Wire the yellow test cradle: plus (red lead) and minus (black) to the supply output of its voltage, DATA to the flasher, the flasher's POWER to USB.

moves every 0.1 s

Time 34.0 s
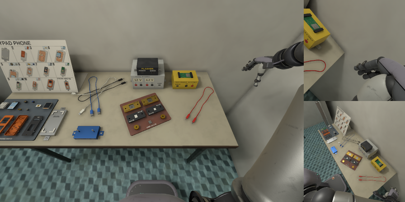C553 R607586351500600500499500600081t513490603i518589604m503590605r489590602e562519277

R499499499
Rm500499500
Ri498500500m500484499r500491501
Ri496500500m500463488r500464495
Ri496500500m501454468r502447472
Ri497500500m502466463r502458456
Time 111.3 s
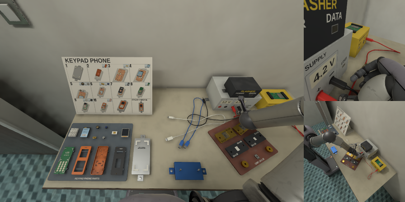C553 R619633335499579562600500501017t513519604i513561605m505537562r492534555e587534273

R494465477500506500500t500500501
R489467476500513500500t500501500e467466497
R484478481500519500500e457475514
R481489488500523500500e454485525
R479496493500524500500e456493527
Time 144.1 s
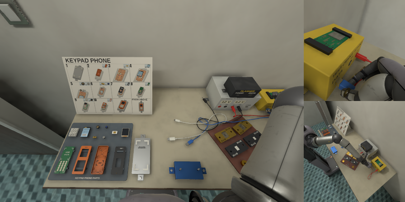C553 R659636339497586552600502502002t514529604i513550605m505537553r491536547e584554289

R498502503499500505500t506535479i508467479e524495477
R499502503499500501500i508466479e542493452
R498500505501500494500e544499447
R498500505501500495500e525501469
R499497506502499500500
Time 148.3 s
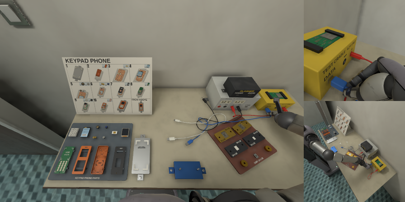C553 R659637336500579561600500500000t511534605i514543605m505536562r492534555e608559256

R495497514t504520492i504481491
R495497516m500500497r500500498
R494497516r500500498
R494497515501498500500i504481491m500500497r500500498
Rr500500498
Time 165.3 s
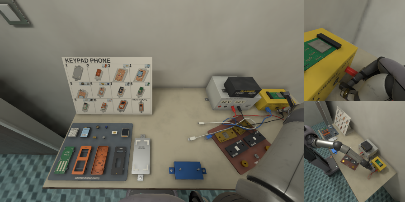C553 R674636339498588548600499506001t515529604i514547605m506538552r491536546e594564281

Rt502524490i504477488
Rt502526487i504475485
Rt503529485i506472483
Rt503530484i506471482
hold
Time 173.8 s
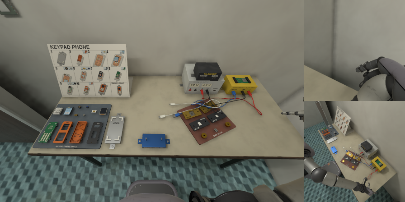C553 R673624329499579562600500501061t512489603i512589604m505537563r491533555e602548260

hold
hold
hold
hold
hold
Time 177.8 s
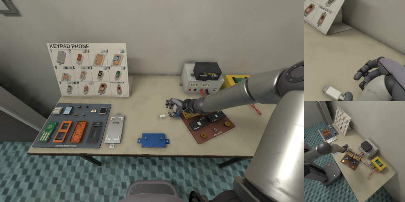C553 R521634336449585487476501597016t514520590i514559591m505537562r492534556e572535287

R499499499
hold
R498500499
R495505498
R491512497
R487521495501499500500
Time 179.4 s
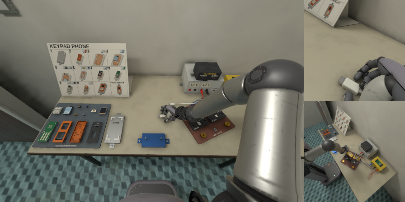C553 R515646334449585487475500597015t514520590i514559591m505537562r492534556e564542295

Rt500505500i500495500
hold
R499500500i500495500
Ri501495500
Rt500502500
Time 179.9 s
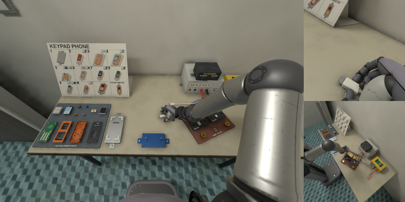C553 R515646334449585487475500597007t515525590i515552591m505537562r492534556e564542295

Rt500502500i501495500
Ri500497499r500500499
Rt501510496i502490495m500500498r500500498
Rt502518491i503483489m500500497r500500497
Rt502516492i503485491
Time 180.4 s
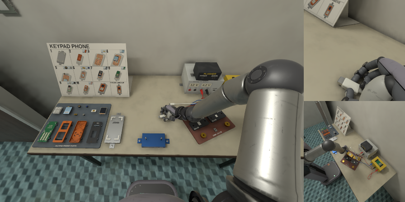C553 R515646334449585487475500597005t515526590i516550592m505537560r492534553e564542295

Rt501511495i501489494m500500497r500500498
Rt500509496i501490495r500500498
Rm500500497r500500498
Rr500500498
Rm500500497r500500498
Rr500500498
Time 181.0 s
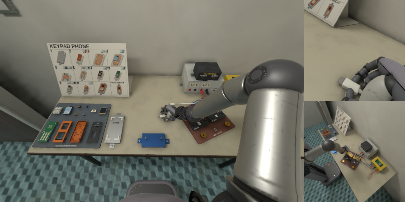C553 R515646334449585487475500597005t515526590i515550592m505537555r492534550e564542295

R499498499t501511495i502490494m500500498r500501498
R500492499500501500500m500501498
R504480501500504500500t501509496i502491495r500501499
R512462502500510500500r500501499
R522449505500516500500
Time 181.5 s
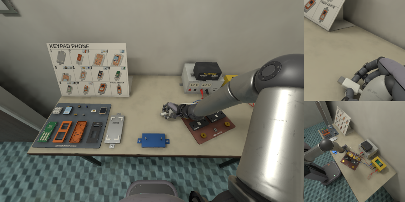C553 R518638335448585490481500598005t515526590i516550592m505538553r492535548e565537292

R531446506500521500500
R537451508500523500500
R540457510500524499500t501511495i502489494r500501499
R542461511500524499500
R542465511500524499500t501509496i501491495
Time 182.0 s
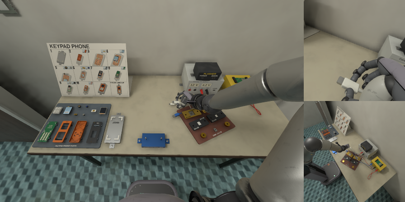C553 R534619340448585508514500599005t515526590i518550592m505538553r492536547e567521277

R542469510500524499500
R541473510500524499500
R540478511500525499500
R540483511500525499500e474488494
R540487511500525499500e472492500
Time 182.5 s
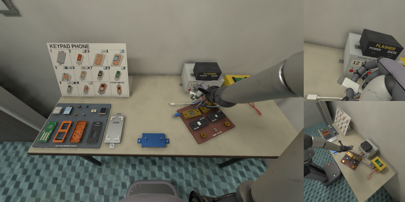C553 R552609345455586525548500588005t515526590i517550592m505538553r492536547e561513270

R539491511500524499500e472496505
R539495511500524499500
R538499510499524499500
R538502510499524499500
R538503510499525499500
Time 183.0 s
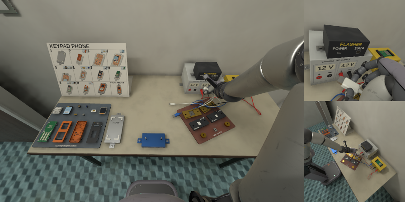C553 R569608350466586538575500566005t515526590i517550592m505538553r492536547e551513273

R537505510500525499500
R537508511500525499500
R536511512500524499500
R535514512499524499500
R534519513499524499500
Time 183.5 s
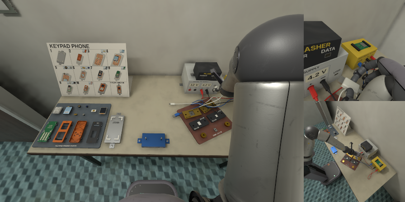C553 R585613356482587546593500536005t515526590i517550592m505538553r492536547e541521283

R532525514499525499500t502509496
R528535515500523499500t502511495i500489493
R520548517500521499500t503514494i501487492
R512553516500517500500t502516492i502485491
R506549514500513500500t502518491i504484490
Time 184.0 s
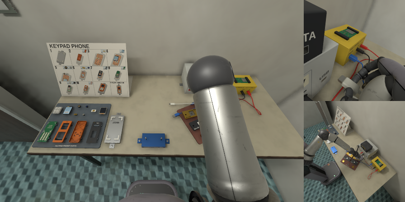C553 R595630362497587548600500506005t516526591i515550592m505538553r492536547e532542298

R503536509500508500500t502519489i504483488
R501520504500504499500t501516492i503485491
Rt501511495i502490494m500501499
Rt499511495i502490495
hold
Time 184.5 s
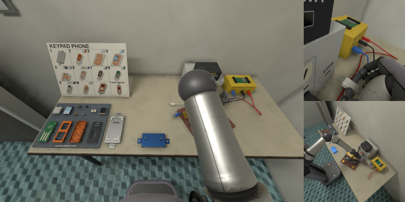C553 R596638364500587548600500500006t516526591i515550592m505539552r492536547e530554302

Rm500499501
hold
hold
hold
R499498503500499498500
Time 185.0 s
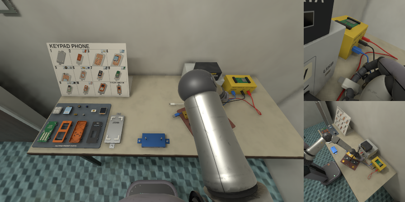C553 R596637364500587548600500501005t515526591i516550592m505537553r492536547e530554302

R499498508500497497500
R498498512500495496500
R498499512500495495500
R498499508
hold
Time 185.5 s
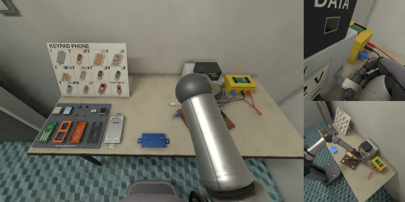C553 R596637369502588548600494506005t515526591i516550592m505537553r492536547e528557302

hold
hold
R500499501500506500500
R499499502500511500500
R498499503500511500500
R497499504
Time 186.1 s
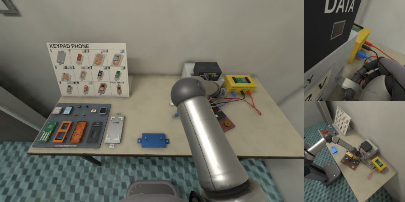C553 R596637369506588548600494497005t515526591i516550592m505537553r492536547e525562302

R499499504
R499498504
Rt502511495i502488493
R499499503t503513494i502486492
Rt503515492i501484490
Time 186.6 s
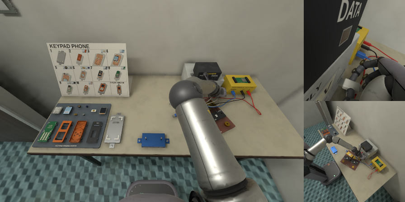C553 R596637371508588548600494495004t513527590i519550592m505537553r492536547e525563303

Rt504517491i500483489
Rt504519490i503481487
R499499501t505521488i505479485
R499499502t506528480i507474476
R498499504t507530478i508473474
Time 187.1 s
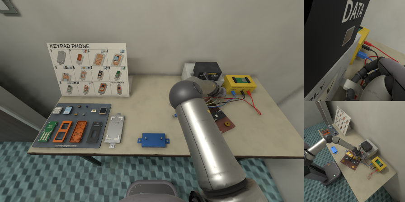C553 R596637371507588548600494495005t513526590i515550593m505537553r492536547e525564303

R497499506t507530477i508472473
R496499507
R496499507
R497499507t507528478i508471472
Ri508470472
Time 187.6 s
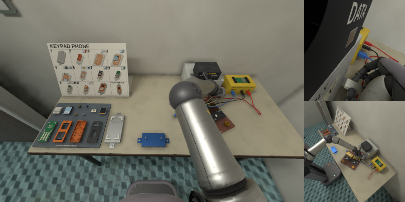C553 R595637372507587548600494495004t512529590i515552593m505537553r492536547e525564304

hold
hold
R496499506500499502500t508528477i509469469
R496499507500499503500
R497499507500500499500
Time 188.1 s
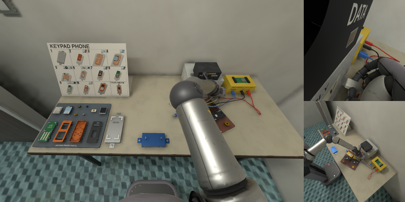C553 R595637372506587548600496495003t512530589i515554593m505537553r492536547e526564304

R498498507500500495500
R497498507499500496500
R496499508499499501500
R496499508
R496498508499500501500
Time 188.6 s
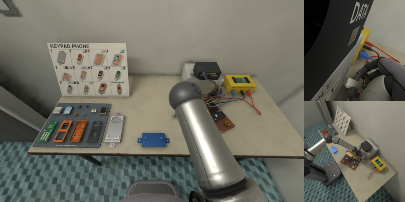C553 R595637373507587549600495495002t511531589i514555592m505537553r492536547e525564304

hold
hold
hold
R496498508499500502500
R495498508499500503500
R496498508499500499500
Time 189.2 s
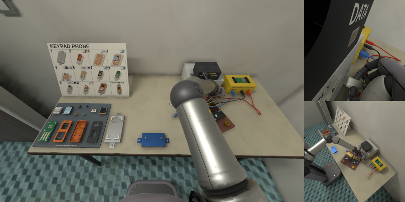C553 R595638373505587549600497495002t511532588i514555592m505538553r492536547e525564304

R497497508499500494500
R496497508499500496500
R495497508499500500500
hold
R496497509
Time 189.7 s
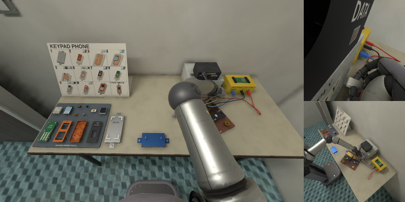C553 R594638373507587549600495495001t511532588i514555592m505538553r492536547e524565304

hold
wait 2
R495497509499500502500
R494497509499500503500
R495497509499500499500
R496497510499500495500
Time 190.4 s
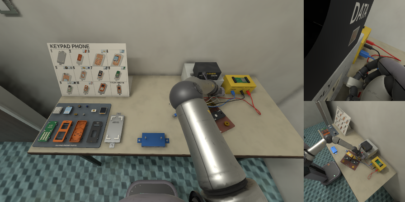C553 R594638373506587549600496495001t511533588i514556592m505538553r492536547e525564304

R495497510498500496500
R494497510498500501500
hold
R495497510499500501500
hold
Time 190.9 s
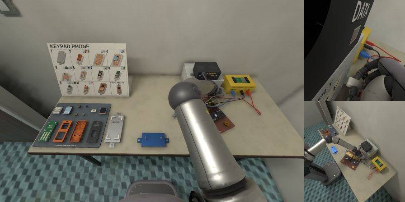C553 R594638373507587549600495495001t511533588i514556592m505538553r492536547e524565304

R495497510498500499500
hold
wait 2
R496497506t508523481i509467473r500500501
R498498503t505512493i505478487m500499504r500499504
Rt503496500i501494497m500498505r500497507
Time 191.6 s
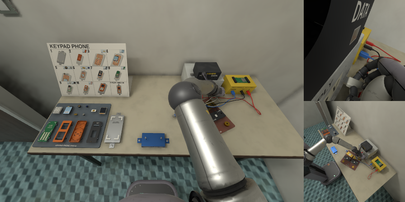C553 R594638372507587549600495495001t511532589i514555593m505537555r492536549e524565303

R498498502t503489502i500502499m500500505r500499506
R499498499499499501500t503488502m500500505r500499505
R500499494499499502500t502489502i500504500m500500505
R501499488500498503500t502490502i500502500
R501499485500497503500t501491502i500500499
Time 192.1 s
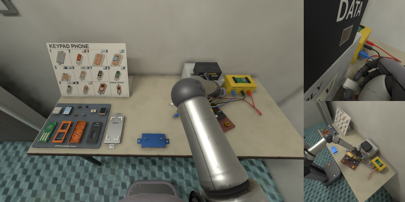C553 R596637370504587549600497497012t516522590i514558592m505536562r492534555e526561302

R501498483501497503500t499492501i500499500
R501498485501497503500
R500499489t498495500
R500499494t499502500
Rt499505500
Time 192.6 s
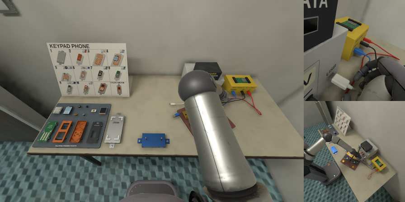C553 R596637366500586550600500500017t514517591i514557592m505536563r492534555e530555302

hold
hold
hold
R499500499t500504500i500495500
R498500498
R497500498i501495500
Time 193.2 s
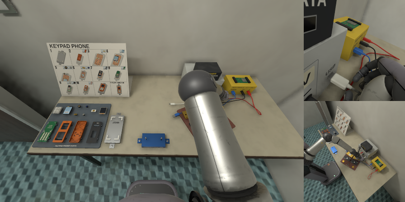C553 R596637366500587550600500500009t514523591i515554592m505536563r492534555e530555302

Rt501503500i501495500
Ri501495500
Rt500503500
R499499501t500503500i500498500
R499499503t500503499
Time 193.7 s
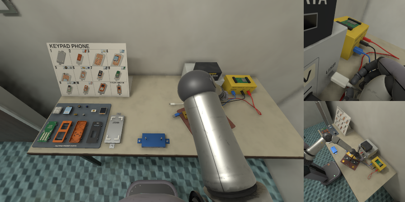C553 R596638366500587550600500500002t515527591i516548592m505536563r492534555e529555302

R499498505t500504499
R499497505t500504497i501494497m500500499r500500499
R498497506t501510494i502488493m500500497r500500498
R498497508t502513492i503485490r500500497
R497499510t502510495i502490495m500500497
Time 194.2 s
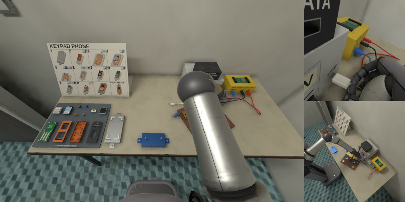C553 R596637367500587550600500500000t515534587i517542588m505536560r492534554e529556303

R496499512t500503499i500496499m500500497r500500498
R496500513t500500501i500499501r500500498
R496500515t499496503i499503504m500500497r500500498
Ri499503503r500501498
Rt500497502m500500501r500501500
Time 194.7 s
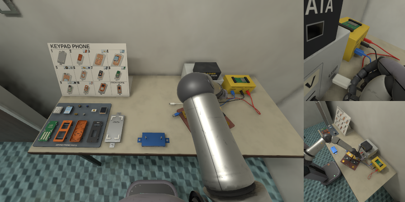C552 R596637369500587550600500500000t514532588i516543589m505536556r492534550e529557304

Rm500500503r500500502
Rm500500503
Rm500500503r500500502
Rr500500502
R497498509t500498501i499502502
R498498506t500495502i499507503m500500501
